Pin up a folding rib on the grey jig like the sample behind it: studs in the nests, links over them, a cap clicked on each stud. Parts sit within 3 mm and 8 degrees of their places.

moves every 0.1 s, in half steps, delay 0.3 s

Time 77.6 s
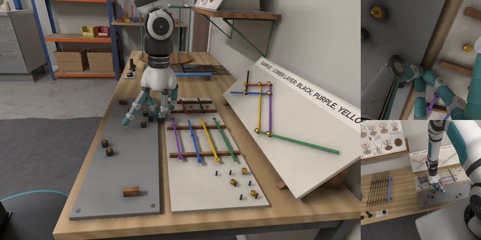C529 R486575394499600501587501451001t500493643i612463630m507507646r493507645l390464632e444420382

Rt500496503m499501500r501500500l499500499
Ri499500500l498499498
Ri501500499l497499497
hold
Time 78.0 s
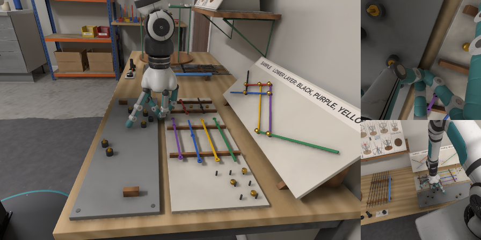C529 R487575394500600501587500451000t500497641i605466636m505505645r495505644l398467638e445421382

R496504498i498501502l495498496
R496494498i497501502
R496482498i498501501
R496464498m498499499r502499499
R496452496t500501500i497501502m497498499l499500499
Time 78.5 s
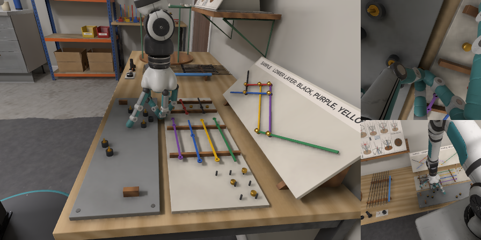C529 R487575394500600501587500451000t500497641i605466636m505505644r495505645l399467639e444421382

R492454490t500496503i510496492m500502502r500502502l490497491
R490474490t500500502m498499501r503499502
R494492494t500502502m496497503r504497503
Rt500504501m495496502r505496502
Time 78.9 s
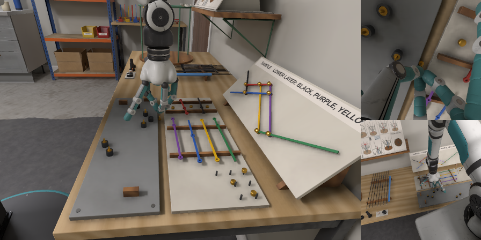C529 R486569394500600501587500451000t500493644i602467638m506506645r494505645l397467638e442415382

Rt500502499i501500499m495496499r505496499
R496494498t500506496i499501501m493493495r508492495l498499498
R494490494t500505497i496502503m494495496r507494496l501500501
R490488490i495502504
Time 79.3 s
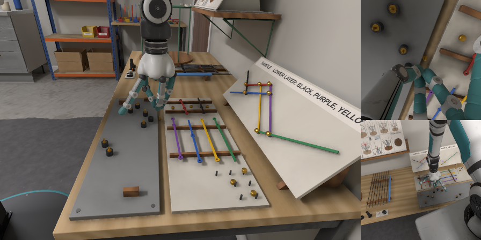C529 R485566392500600501587500451001t500493647i612463630m507506651r494506651l391465633e440412381

R486490484i494502505l501501501
R484496482i495502504
R484500480i495502504
R486502484r506495497
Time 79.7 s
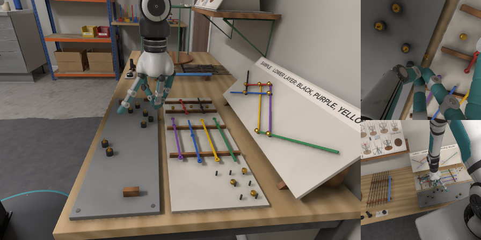C529 R484564392500600500587500451000t500493647i608465633m506504650r494504650l392465634e439411380

R492502490l501500500
R496500494498502500500
Rl502500501
R498498500500500500500r505496497l504501503
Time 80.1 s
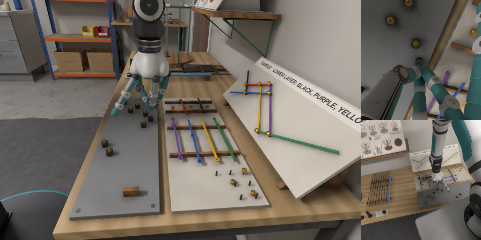C529 R481564388500600501587500451000t500493647i603467637m506505650r494504650l393466635e439409378

Rm495496498
Rt500504497m495496497
R498498498
R498480498t500502498i501499499m496497497r504497497l499500499
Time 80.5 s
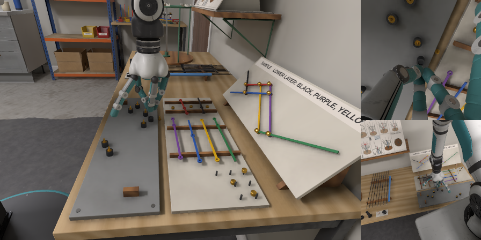C529 R481564387500600500587500451000t500493647i602467638m506504650r494504650l396466636e439409378

R498456498t500498499i506498495m499502498r501502498l494498495
R498440498t500494500i510497492m503507498r497507498l490497492
R500438498t500493500i509497493m503507497r496508497l491497493
R500456498i506498495r497506498l494498495
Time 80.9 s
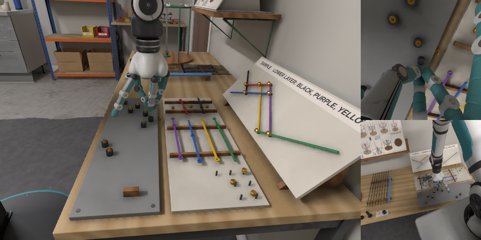C529 R481563387500600500587500451000t500493647i602467638m506504650r494504650l398467638e438408378

R500480498t500498500i502499498r499503499
hold
Rm500501500
Ri502499498m499500500
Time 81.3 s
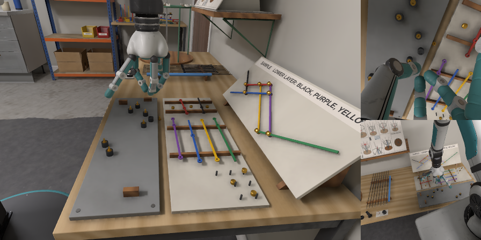C529 R481551387500600500587500451011t500486646i613464629m509510646r491510647l387463629e431400376

Rt500504500i497501503m499501501r501501501l504502504
Rt500516497i473510518m500502503r502501502l524510517
Rt500528492i450519526m503506507r499506506l548520525
Rt500530488i430527521m504507507r499506506l569528520
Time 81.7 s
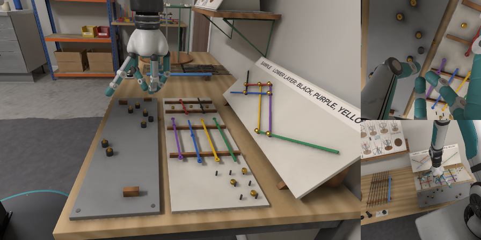C529 R481551387500600500587500451012t500486646i611464631m509511646r491511647l389464631e431400376

Rt500523487i438524509m502503504r496508505l562525509
Rt500513490i462515501l541516501
Rt500507494i481507498m501502501r499502501
Rt500501499i491502497m501501499r500500499l505501498
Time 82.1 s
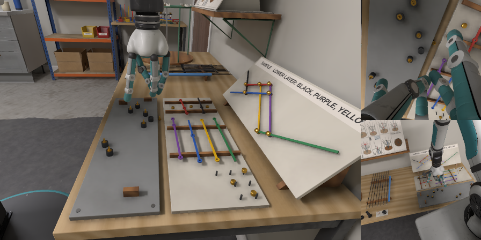C529 R481551387500600500587500451023t500516638i556485657m513519654r490518653l445487657e431400376

Rt500492506i491501490m499498491r503494491l505499491
Rt500485511i494498471m497495473r500497473l503496472
Rt500483511i501496459m503503459r496502460l498494457
Rt500481512i507495468m505508465r495507467l491493466
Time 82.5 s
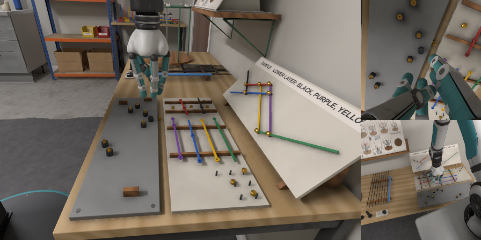C529 R481551387500600500587500451030t500525631i525496655m513519654r489520654l477499655e431400376

hold
Rt500491505i505498496m502504493r498504495
Ri503499497m502502498r498503497l497499497
Ri502499496m501501499r499501497l498499497
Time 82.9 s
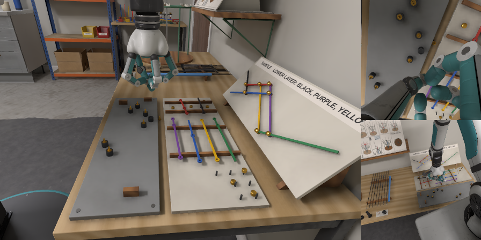C529 R481551387500600500587500451018t500505644i522493614m514519612r486519614l479493613e431400376

R498500500500494500500r499501497
R500504500500486500500
R504508500500470502500
R506514500500452504500
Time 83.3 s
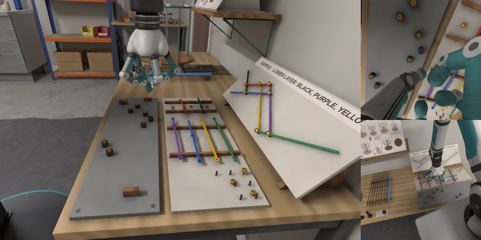C529 R481551387500600500587500451020t500500646i526492609m516522608r484522609l475492609e431400376

R506518500502440504500
R506520502502434504500
R508520502502430504500
R506520500502430504500
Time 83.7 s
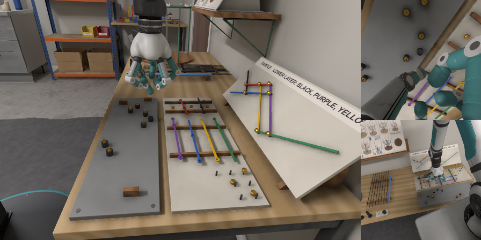C529 R482554388498600500597502477020t500500646i526491608m516522608r484522608l474491609e433402377

R508520500504430504500
R508520502504430504500
R508520502504430504500
R508520502504430504500
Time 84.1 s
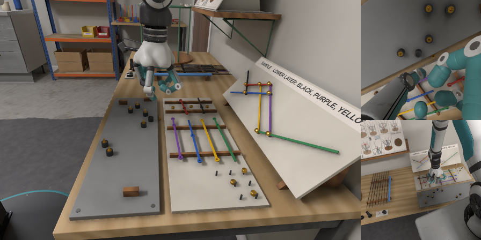C529 R483558388495600499596505528020t500500646i526491608m516522608r484522608l474491609e437407378

R506520500506430506500
R508520500506430504500
R508520502506430504500
R506520502508430504500
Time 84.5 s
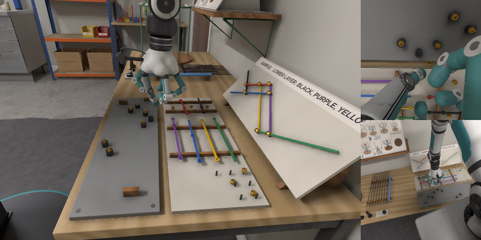C529 R485563389491600499568507573020t500500646i526491608m516522608r484522608l474491609e440412378

R506520502508434504500
R506518500508440504500
R506512500506452504500
R504508500504468502500
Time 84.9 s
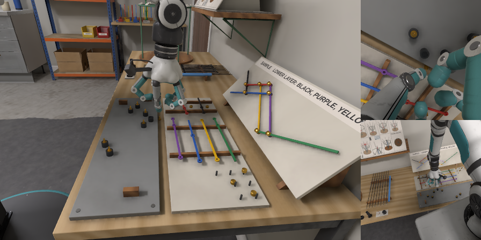C529 R487568389488599499521503598020t500500646i526491608m516522608r484522608l474491609e443417379

R500504500502484500500
hold
hold
R500510500
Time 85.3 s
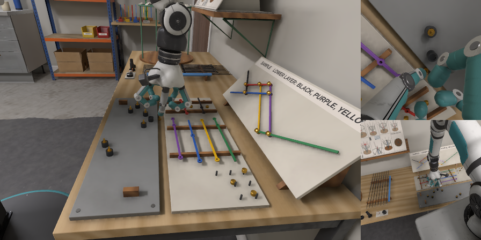C529 R488571390486599499490500600020t500500646i526491608m516522608r484522608l474491609e445421379

R498520502
R498522502
R498516500
R498510500
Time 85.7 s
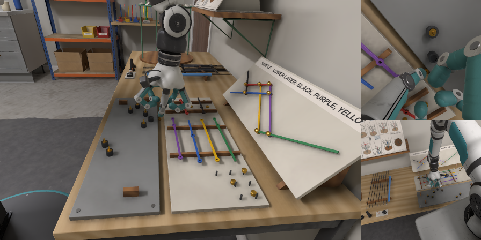C529 R488573390486599499489500599020t500500646i526491608m516522608r484522608l474491609e446422380

R498506500
R498502502
R498500506
R498500508
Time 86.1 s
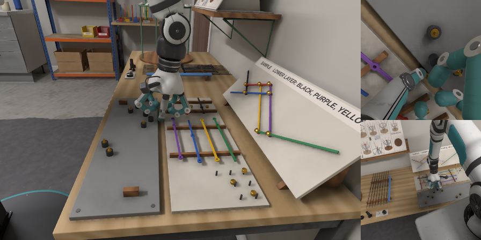C529 R488576390486599499490500599020t500500646i526491608m516522608r484522608l474491609e447425380

R498500508
R498498510
R498498514
R496500518t500499501
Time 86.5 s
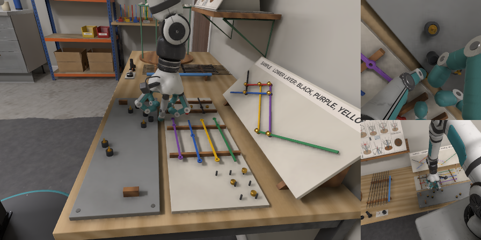C529 R488576392486599499490500599020t500500646i526491608m516522608r484522608l474491609e447426381

R496500522t500499500
R496500526
R496500526
R496498516
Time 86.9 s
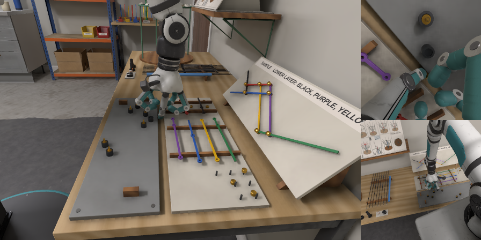C529 R488576395486599499490500599020t500500647i526491608m516522608r484522608l474491609e447426383

hold
Rt500501500
hold
Rt500500501
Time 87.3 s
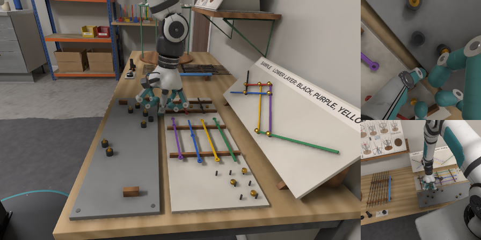C529 R487576400486599499490500599020t500500646i526491608m516522608r484522608l474491609e446426386

R500498500
R498498508
R496500518t500499501
R496500526t500499501
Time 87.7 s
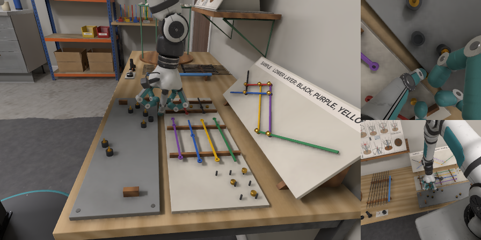C529 R487576400486599499490500599020t500501646i526491608m516522608r484522608l474491609e446426386

R496500530t500501499
R496500536t500500499
R496500538t500503497
R494500538t500499500
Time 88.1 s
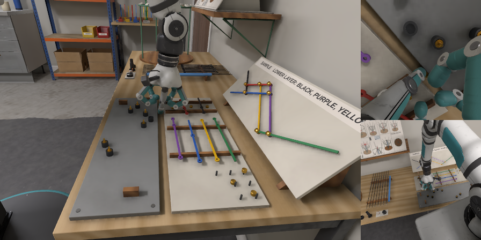C529 R487576404486599499490500599020t500499648i526491608m516522608r484522608l474491609e446426388

R494498538
R494498540
R494498540
R494498538
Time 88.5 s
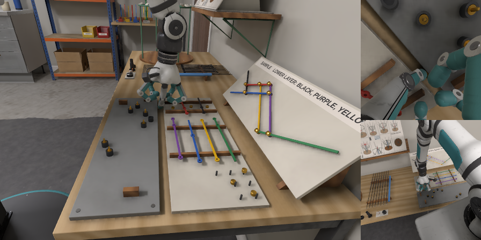C529 R486577413486599498490500599021t500501646i526491608m516522608r484522608l474491609e444428393

R496498536
R496498534
R494500532
R494500528
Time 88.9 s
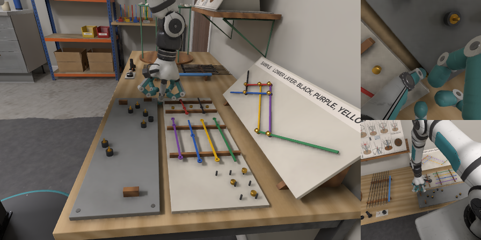C529 R485576422486599498490500599020t500500646i526491608m516522608r484522608l474491609e443429398

R496498524
R496498520
R496500518
R496498514
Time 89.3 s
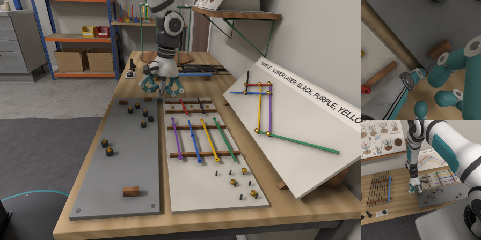C529 R484576429486599498490500599020t500500646i526491608m516522608r484522608l474491609e441430402

R496498512
R496498510
R496498508
R496496502
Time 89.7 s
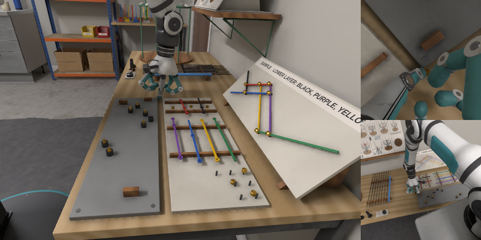C529 R483576433486599498490500599020t500500646i526491608m516522608r484522608l474491609e440431404

R498488496
R498472492500500494500
R498456494502500490500
R496446498502500486500
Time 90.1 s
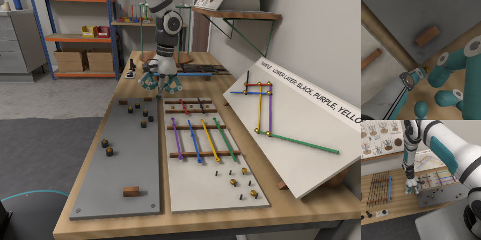C529 R483576434486599499490500599020t500500646i526491608m516522608r484522608l474491609e440431405

R496446500502500484500
R494456502502500486500
R496472500500500492500
R498488498
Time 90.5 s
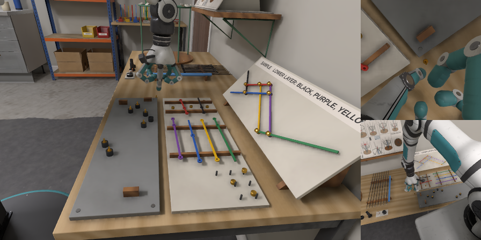C529 R483567434495600500490500599020t500500646i526491608m516522608r484522608l474491609e436422404

hold
hold
R498498498t500498501i500500502m500501502r500500502l499500501
Rt500482507i509497518m503505515r497504515l491497517
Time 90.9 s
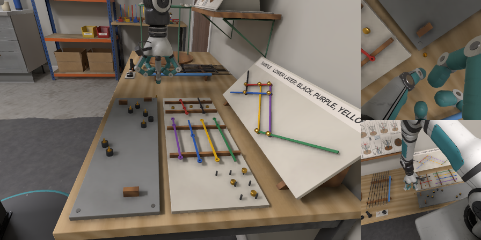C529 R482562434500600500490500599020t500500646i526491608m516522608r484522608l474491609e433416403

Rt500451510i538488535m515520534r485520534l463488535
Rt500430503i566479528m530540535r471540535l434479528
Rt500433493i571477504m530542521r470542521l429477504
Ri546485490m520528505l454485490
Rt500480493i521493488m511515498r489515498l478493489
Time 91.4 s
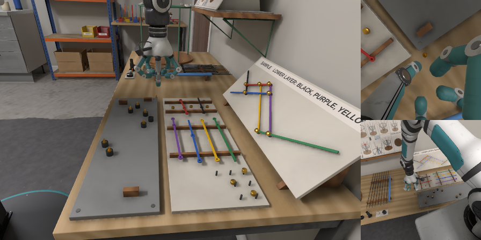C529 R482562434500600500490500599044t500479654i537488629m520528627r480528627l463488629e433416403

Ri510497492
Ri507498494l494498495
Rr499501500l496499496
Rt500507500m498498500r502498500l497499497
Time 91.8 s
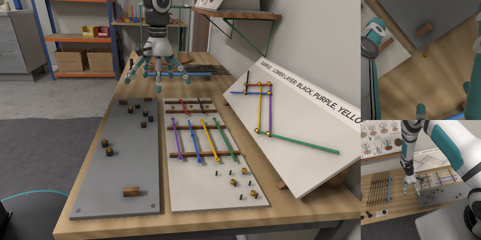C529 R482562434500600500490500599157t500412648i606465635m550570647r450570648l394466634e433416403

R498498498500496500500t500511500m496495500r504494500
R498500498500494500500t500512500m494493500r506492500
R498500500500490500500t500509500m494492500r506492500
R498502500500484498500t500506500m494492500r506492500
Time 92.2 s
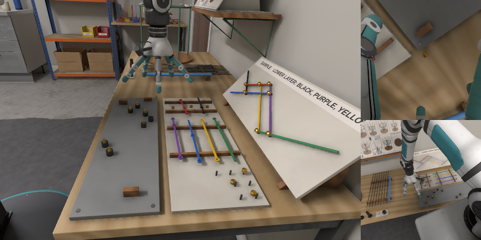C529 R482562434500600500490500599158t500412647i613463629m553572647r448572647l388464630e433416403

R498502498502480498500t500504500m494491500r506492500
R498504498502478500500t500504500m494491500r506491500
R498504498500474500500t500505500m494491500r506491500
R498504500500472500500t500507500m494491500r506491500
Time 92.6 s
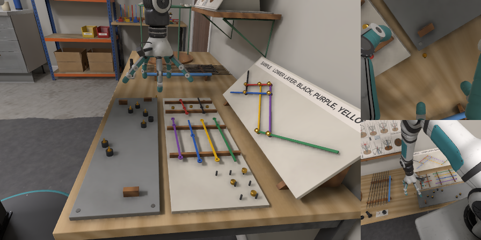C529 R482563434500600500482500598136t500426647i613463629m545562647r455562647l388464629e433416404

R496504500500470500500t500507500m493491500r507491500
R496506500500470500500t500508500m493491500r507491500
R496506500500470500500t500508500m493491500r507491500
R498506498500468500500t500508500m493490500r507491500
